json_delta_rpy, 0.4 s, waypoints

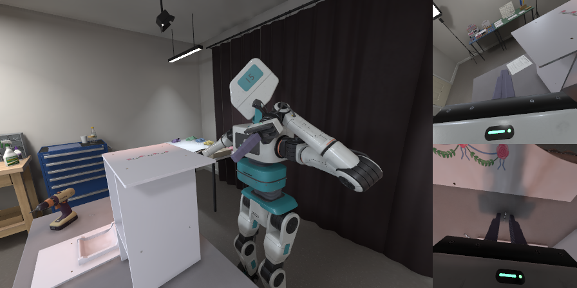R 611 -360 16, 37 5 -93, -13 99 0, 24. L 442 317 540, 87 12 -47, -1 -97 -26, 0. Base. Camera 759 750 703, -48 -85 -22, -86 50 -3

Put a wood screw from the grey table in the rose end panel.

{"right": {"position": {"x": 0.1, "y": 0.1, "z": -3.0}, "rotation": {"roll": -0.2, "pitch": 0.2, "yaw": 0.4}, "grip": 0.00}, "left": {"position": {"x": 1.2, "y": -0.3, "z": 0.0}, "rotation": {"roll": -0.2, "pitch": 0.2, "yaw": 0.1}}, "base": {"forward": 0.2, "left": 0.0, "turn_left": 0.0}}
